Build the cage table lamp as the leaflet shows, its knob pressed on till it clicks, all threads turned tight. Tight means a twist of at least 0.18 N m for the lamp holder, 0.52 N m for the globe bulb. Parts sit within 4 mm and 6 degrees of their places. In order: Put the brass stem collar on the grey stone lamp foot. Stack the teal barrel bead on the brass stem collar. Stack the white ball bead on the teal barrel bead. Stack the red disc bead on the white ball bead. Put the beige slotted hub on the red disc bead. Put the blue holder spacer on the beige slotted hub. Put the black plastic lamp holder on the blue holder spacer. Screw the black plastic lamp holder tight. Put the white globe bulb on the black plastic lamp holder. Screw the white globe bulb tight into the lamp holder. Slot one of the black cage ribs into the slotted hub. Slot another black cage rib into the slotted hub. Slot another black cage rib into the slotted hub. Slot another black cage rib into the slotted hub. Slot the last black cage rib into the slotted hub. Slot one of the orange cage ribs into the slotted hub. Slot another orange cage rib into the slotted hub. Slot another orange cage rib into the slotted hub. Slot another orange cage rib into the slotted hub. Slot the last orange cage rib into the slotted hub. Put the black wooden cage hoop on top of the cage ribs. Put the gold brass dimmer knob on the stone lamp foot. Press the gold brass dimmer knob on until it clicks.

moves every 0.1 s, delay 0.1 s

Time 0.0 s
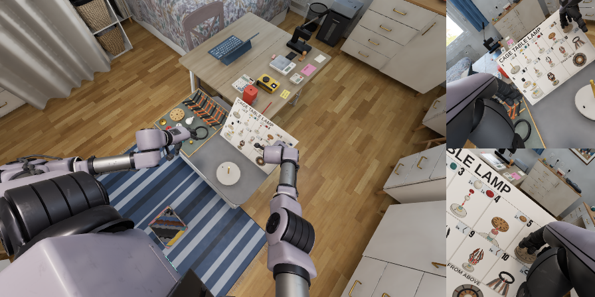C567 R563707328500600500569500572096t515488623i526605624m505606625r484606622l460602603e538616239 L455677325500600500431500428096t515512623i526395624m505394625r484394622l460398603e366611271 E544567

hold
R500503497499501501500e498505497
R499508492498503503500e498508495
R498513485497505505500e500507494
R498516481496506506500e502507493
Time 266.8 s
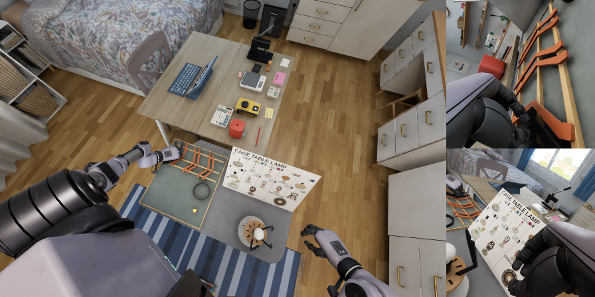C567 R572673231477597505487491599013t515533624i522561625m505561625r489540566l473538560e538644143 L427744342512586549402519490000t514462624i521443625m505456563r488458556l472461551e394636279 E544567

R484504539501501526500t500499500 L507467496493503494500
R482505546501500531500 L515462491489505491500
R481504549501499532500 L523461485484507489500
R480505549500499532500 L528463481482509489500
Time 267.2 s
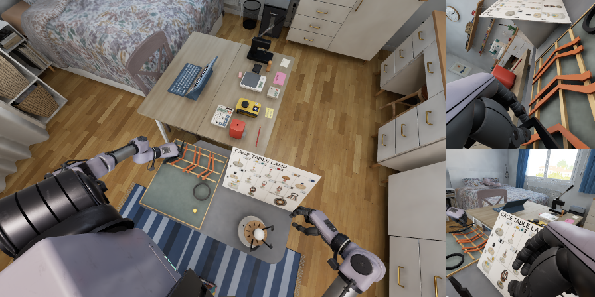C567 R564674249441580507492485599015t515532624i522562625m505561625r489540566l473538560e538649163 L432729339522590537404527492000t514462624i521443625m505455563r488458556l472461551e382628276 E544567

R479506550500499532500 L531466479481509490500
R480505547500499530500 L532469479481509491500
R480505544499499528500 L536470477481509491500
R483505536499500522500 L536472477482509492500
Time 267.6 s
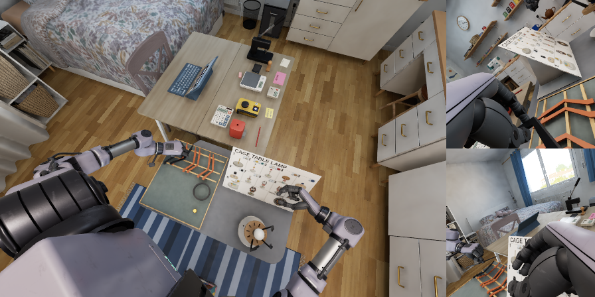C567 R554675270411544505497483598015t515532624i522562625m505561625r489540566l473538560e540647187 L446715328538592507408539495000t514462624i521443625m505455563r488458556l472461551e376622279 E544567

R488504525499500515500 L536474477483509493500
R492503515499501510500 L538474475483509493500
R498501507 L538476476484508493500
L537477476484508494500
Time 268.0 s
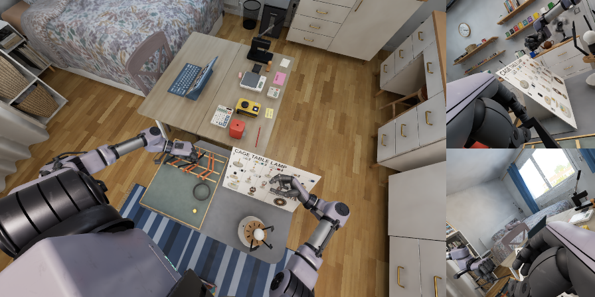C567 R549676280403524505501484599015t515532624i522562625m505561625r489540566l473538560e542644199 L463703317546586479412547496000t514462624i521443625m505455563r488458556l472461551e378624280 E544567

L539477475484509494500
R500500499 L540478476485508494500
L540478476485508495500
L541479476485507496500
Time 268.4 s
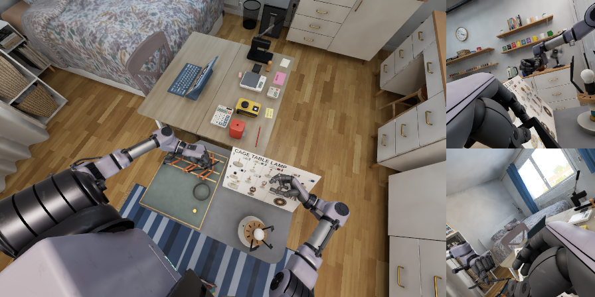C567 R549676280403525505501484599015t515532624i522562625m505561625r489540566l473538560e542644199 L479693305549574455415553495000t514462624i521443625m505455563r488458556l472461551e386631278 E544567

L542479477486507496500
L543479478486506496500
L543480479486506496500
L543481479487505497500
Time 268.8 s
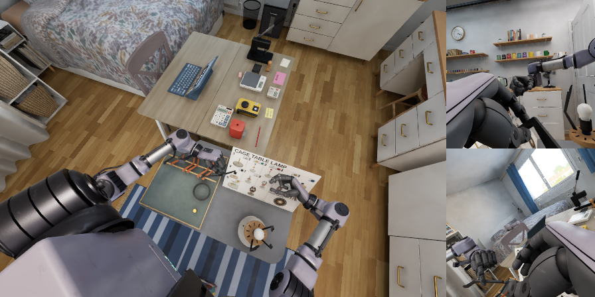C567 R549676280403525505501484599015t515532624i522562625m505561625r489540566l473538560e542644199 L498683294547560435418556492000t514462624i521443625m505455563r488458556l472461551e400641273 E544567

L543481479488504497500
L542482480488504497500
L538484482489504498500t505488496i499513495r500499500l500499499
L531487486491503499500
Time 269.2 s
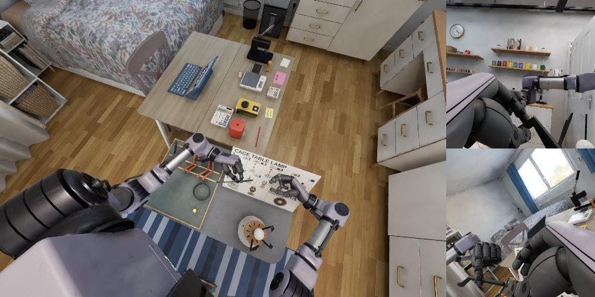C567 R549676279403525505501484599015t515532624i522562625m505561625r489540566l473538560e542644199 L515675285545545423419558487000t514462624i521443625m505455563r488458556l472461551e418649267 E544567

L522490490494502499500
L513494494497501499500
L505498497
hold
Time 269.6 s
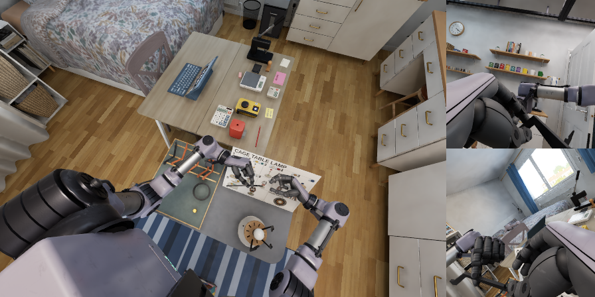C567 R549676280403525505501484599015t515532624i522562625m505561625r489540566l473538560e542644199 L524671281543538418420558485000t515462624i521443625m505455563r488457556l472460550e428651263 E544567

L500500500500500500500
hold
R496501501500499501500
R489504502498498504500
R484506502497498505500
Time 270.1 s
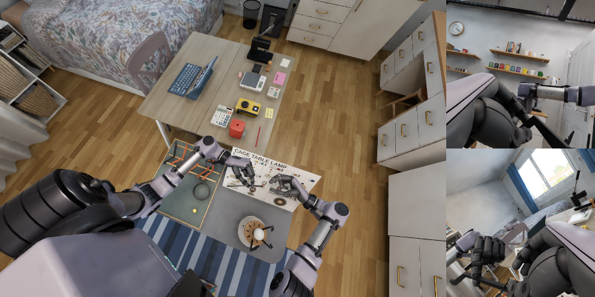C567 R548676280403524505501484599015t515532624i522562625m505561625r489540566l473538560e542644199 L524671280543538418420558485000t515462624i521443625m505455563r488457556l472460550e429651263 E544567

R481507501498498505500
R481506500499499503500
R483504501
R486503501
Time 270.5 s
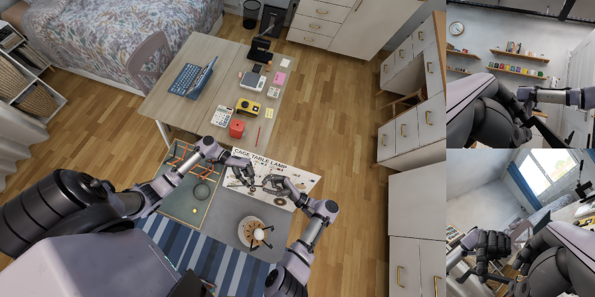C567 R541678280402518501499487599015t515532624i522562625m505561625r489540566l473538560e538644201 L524671280543538418420558485000t515462624i521443625m505455563r488457556l472460550e429651263 E544567

R490502500 Lt502488496
R494501499t500503500i500496500m500497500
Rt500504500i500495500m500496500
Rt500504500i499495500m500496500
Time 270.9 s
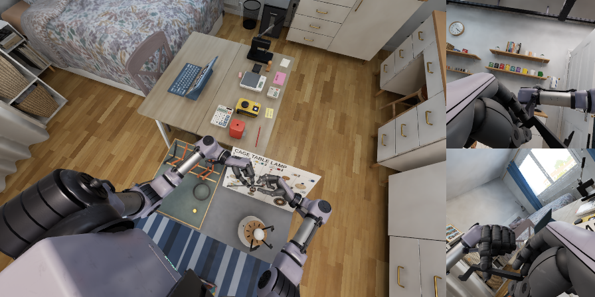C567 R536679280402518501499487599014t515532624i522561625m505561625r489540566l473538560e534646200 L524671280543538418420558485000t515462624i521443625m505455563r488457556l472460550e429651263 E544567

Rt500504500i499494500m500496500
Rt500504500i499495500m500496500
Rt500504500i499494499m500496500
Rt500499500i500499499m500495500
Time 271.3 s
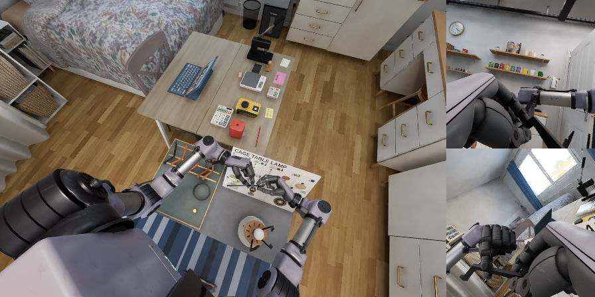C567 R536679280402518501499487599003t515537624i521555626m505556625r489540566l473538560e534646200 L524671281543538418420558485000t514462624i521443625m505455563r488457556l472460550e429651263 E544567

Rt500505498i500496498m500499499
Rt502516494i499491497m500495497r500501498l500500498
Rt503527489i499487495m500491494r500500497
Rt504528488i499485494m500489494l500500497
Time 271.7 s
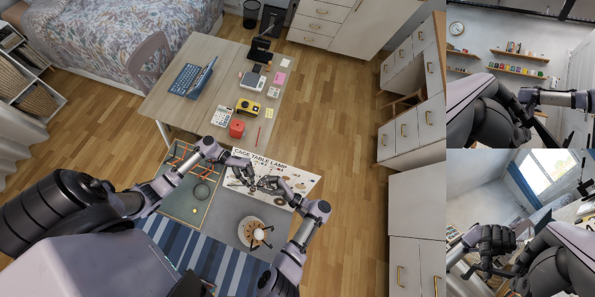C567 R536679280402518501499487599001t515537624i521553625m505554625r489540565l473538559e534646200 L524671281543538418420558485000t514462624i521443625m505455563r488457556l472460550e429651263 E544567

R499500500m500488494r500500497
Ri499484493r500500497l500500498
Rl500500498
Rr500500497l500500498
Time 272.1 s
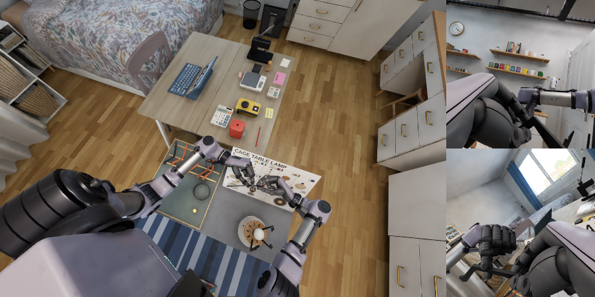C567 R536679280402518501499487599000t515539624i521553626m505553625r489540561l473538556e534646200 L524671280543538418420558485000t514462624i521443625m505455563r488457556l472460550e429651263 E544567

hold
Rr500501497l500501498
Lt502494498i500507497
L500500501t499500500i500501500
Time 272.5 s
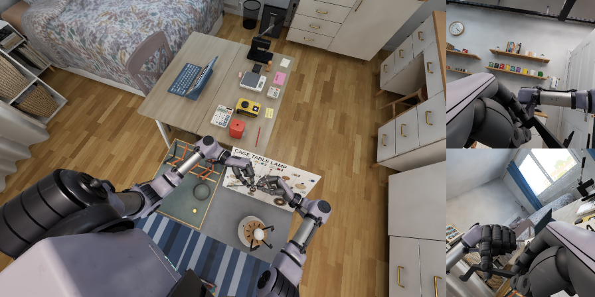C567 R536679280402518501499487599000t515539624i521553625m505553625r489540558l473538554e534646200 L524671280543538418420558485000t514462624i521443625m505455563r488457556l472460550e429651263 E544567

Rr500501499l500501498 Lt500501500i500499500
hold
Li500499500
Rr500501499l500501499 Lt501500500i500498500
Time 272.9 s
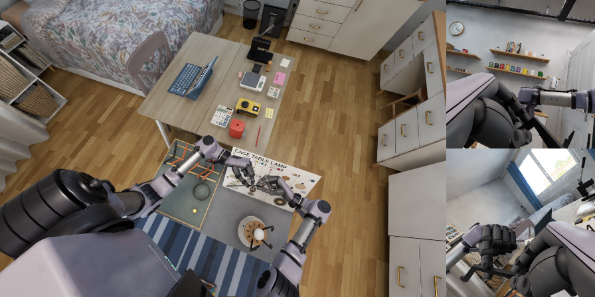C567 R536679280402518501499487599000t515539624i521553625m505553625r488542556l472539552e534646200 L524671281543538418420558485001t514465625i521442626m505455563r488457556l472460550e429651263 E544567

Lt500505500i500495500m500500501
Lt501507500i501495500m500501505r500502504l500501504
Li500497500m500502507r500501505l501502506
Lt500502500m500501507r500501505l501502506
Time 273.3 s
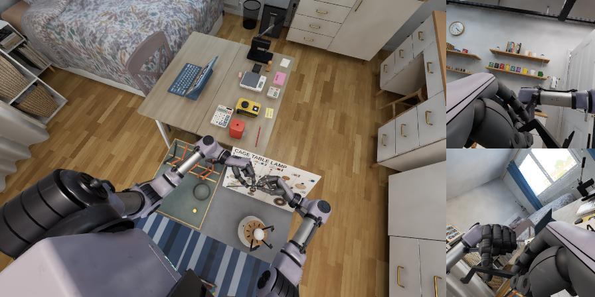C567 R536679280402518501499487599000t515539624i521553625m505553625r488543556l472540551e534646200 L524671281543538418420558485008t515470625i522437626m505456566r488458558l472461552e429651263 E544567

Lm500500506r500501506l500501505
Lt500499500
Lr500501504l500500502
Lm500500501
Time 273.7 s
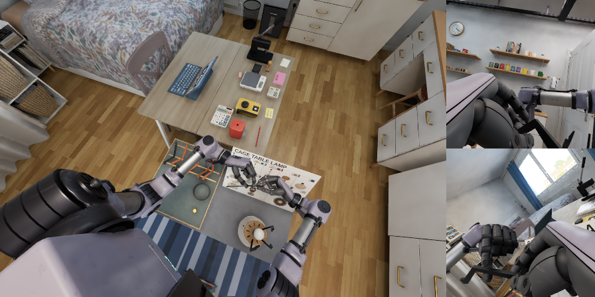C567 R536679280402518501499487599000t515539624i521553625m505553625r488543556l472540551e534646200 L524671281543538418420558485009t515470625i522437626m505457573r489460565l473462559e429651263 E544567

L498498504
L493494512
R500500501 L487492521501500501500t500498500i500501500
L480493527503499502500t501494498i500505498m500500499r500500499
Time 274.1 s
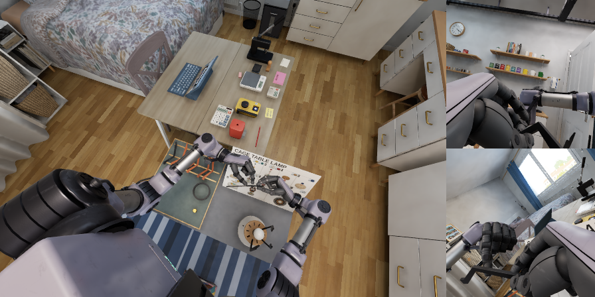C567 R536679280402518501499487599000t515539624i521553625m505553625r488543556l472540551e533646200 L522670284543538418420558485009t515470625i522437626m505457574r489460566l473462559e427651265 E544567

L472498529506497504500t500498500i500501500m500500501r500500499
L463505530509495506500t500497499i500502499m500500501
L459511529511494507500t500495499i500505499m500500499r500500499l500500499
L458515527511494507500t501489497i499510497m500500497r500500497l500500497
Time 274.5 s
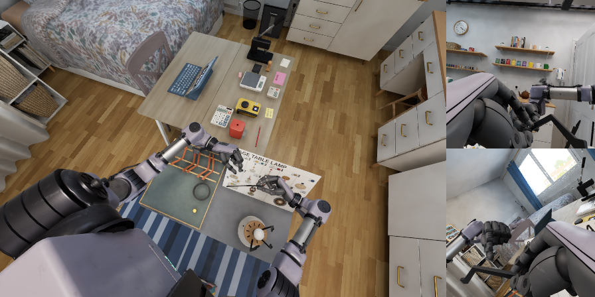C567 R536679280402518501499487599000t515539624i521553625m505553625r488543556l472540551e534646200 L509670297544550425417553486003t515466624i522440625m505457574r489460565l473462559e415646275 E544567

L458518524511494507500i499509497
L457521522511494508500t499505502i500495502m500500501r500500502l500500502
L456522521511494508500t499509503i501492503
L457522520512494507500t499509502
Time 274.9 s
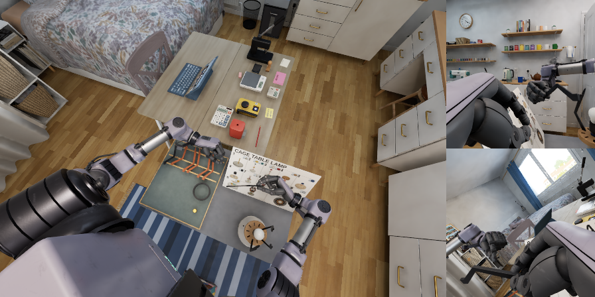C567 R536679280402518501499487599000t515539624i521553625m505553625r488543556l472540551e534646200 L490679308544566439412546487000t515462623i521444624m505457573r489460564l473462558e396636282 E544567

L458523519512495507500m500500501
L458525518511495508500
L458526518511494508500
L459525517512495507500
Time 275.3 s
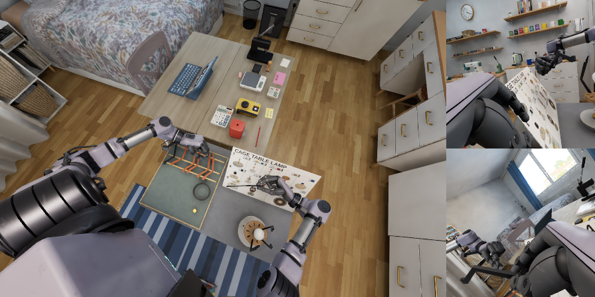C567 R536679280402518501499487599000t515539624i521553625m505553625r488543556l472540551e534646200 L472690317540580455409538487005t515468624i522439626m505457574r489460566l473462560e384626285 E544567

L459526517512495507500
L458528517513494508500
L459528517513494508500
L459529517514494508500
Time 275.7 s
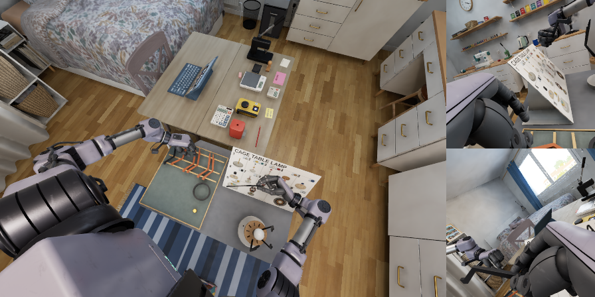C567 R536679280402518501499487599000t515539624i521553625m505553625r488543556l472540551e534646200 L454702326534590474406531485005t515468624i522439626m505457574r489460566l473462560e377618286 E544567

L460530517514494509500
L461531516514494509500
L463533516515494509500
L465535516516494509500
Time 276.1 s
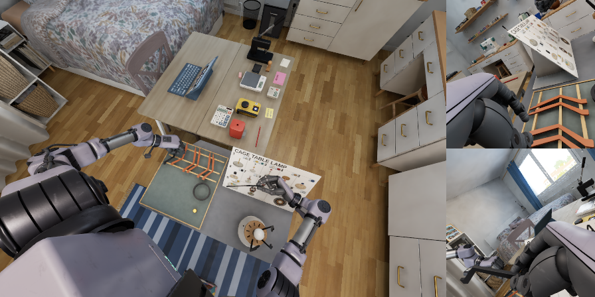C567 R536679280402518501499487599000t515539624i521553625m505553625r488543556l472540551e534646200 L436715334524597496404523483005t515468624i522439626m505457574r489460566l473462560e374617284 E544567

L469536515516494510500
L473537514516495510500
L482533512513496508500
L490528510508497505500
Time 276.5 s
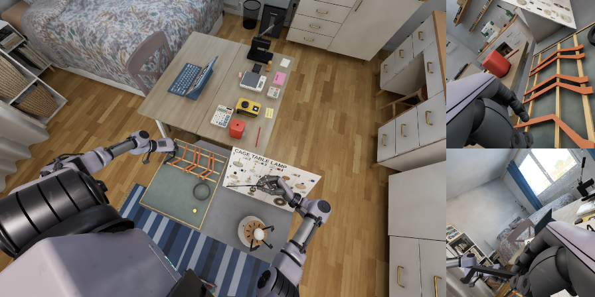C567 R536679280402518501499487599000t515539624i521553625m505553625r488543556l472540551e534646200 L423731341510598520403514479005t515468624i522439626m505457574r489460566l473462560e378624280 E544567

L496519506504498503500
L499508503
L500502500
hold
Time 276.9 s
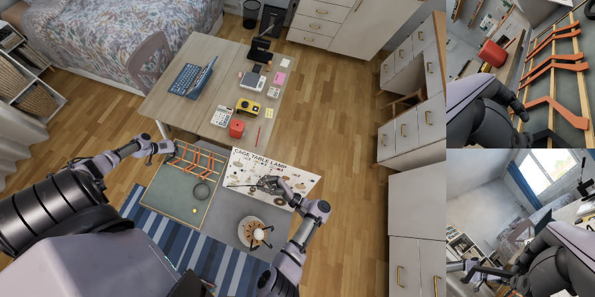C567 R536679280402518501499487599000t515539624i521553625m505553625r488543556l472540551e534646200 L421737344506597525403512478005t515468624i522439626m505457574r489460566l473462560e385630279 E544567

hold
hold
L497506501
L495512502501501500500
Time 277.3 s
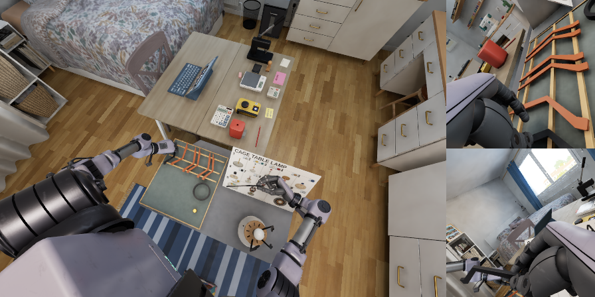C567 R536679280402518501499487599000t515539624i521553625m505553625r488543556l472540551e534646200 L421738343506597525403512478005t515468624i522439626m505457574r489460566l473462560e385630279 E544567

L497514503
L499513503
L500511503
L500508502t500498500i500502500
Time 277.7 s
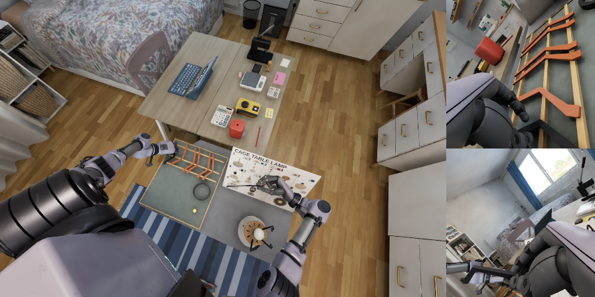C567 R536679280402518501499487599000t515539624i521553625m505553625r488543556l472540551e534646200 L420743345506596526403512479005t515468624i522439626m505457574r489460566l473462560e392633282 E544567

Lt500495500i499505500
hold
Lt500495500i499505500
Lt501499499i500503499
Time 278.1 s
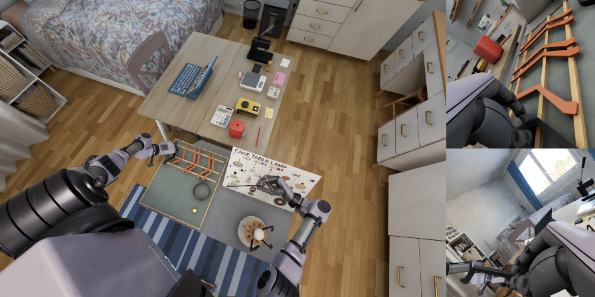C567 R536679280402518501499487599000t515539624i521553625m505553625r488543556l472540551e534646200 L420745345506596526403512479000t515465624i521443626m505457574r489460566l473462560e395634284 E544567

Lt501494498i499507497m500500499r500500499l500500499
Lt502489496i499511495m500500497r500500497l500500497
Lt502487496i499512495
Lt502487496m500500497r500500497
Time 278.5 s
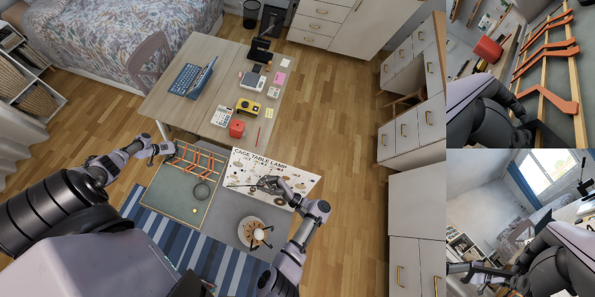C567 R536679280402518501499487599000t515539624i521553625m505553625r488543556l472540551e534646200 L420745345506596526403512479000t514464624i521445625m505457572r489460564l473462558e395634284 E544567

Lm500500497r500500497l500500498
Lm500500497l500500498
Lm500500497r500500497l500500498
Lt504488496m500500497r500500497l500500498
hold
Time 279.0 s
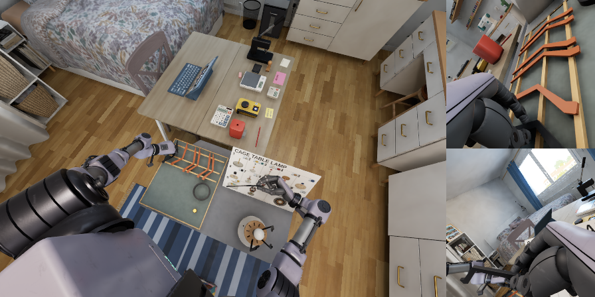C567 R536679280402518501499487599000t515539624i521553625m505553625r488543556l472540551e534646200 L420745345506596526403512479000t513464624i521445625m505457568r489460561l473462555e395634284 E544567

Lm500500497r500499497l500499498
R500498500 L500499500
R500489500 L500491500
R500479500 L500482500m500499498r500499499l500499498
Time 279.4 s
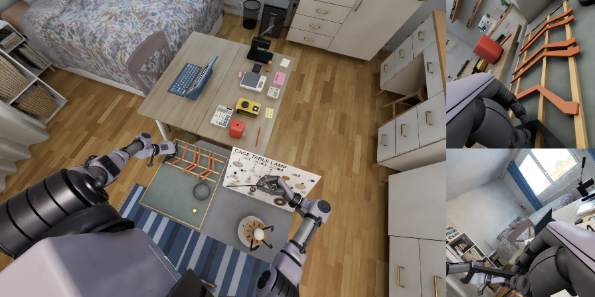C567 R536679280402518501499487599000t515539624i521553625m505553625r488543556l472540551e534646200 L420745345506596526403512479000t514464624i521445625m505457565r488459557l473461553e395634284 E544567

R499478500 L501475499499501499500
R500480500 L506472498498502499500
R500488500 L522476493495504497500
R500496500 L537483487492506496500
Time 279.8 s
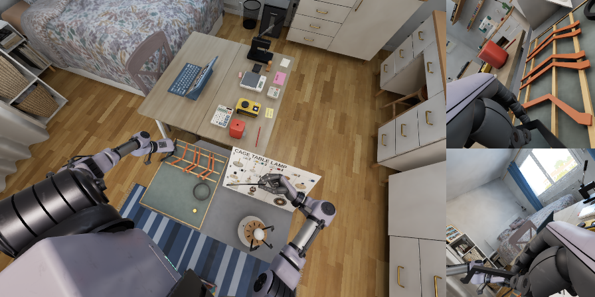C567 R536670280402518501499487599000t515539624i521553625m505553625r488543556l472540551e531647198 L421735345507597524403512480000t514464624i521445625m505456563r488458556l472460551e384628280 E544567

L546490483492507496500
L547493483493506497500
L543495484494505497500
L538496486495504498500
